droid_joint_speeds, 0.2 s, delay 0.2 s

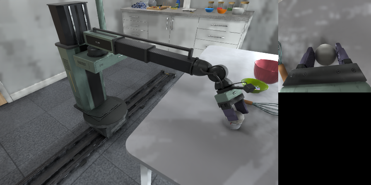R joints 5 223 223 -17 -48 24, 1013 -116 62, 65 -27 -71, -38 -93 0, 61. Torso joints 471. Camera 963 -703 496, -49 65 -58, 81 59 -2

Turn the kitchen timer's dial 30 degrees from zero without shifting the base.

[0.00, 0.001, 0.001, 0.00, 0.00, 0.00, 0.20, 0.000]
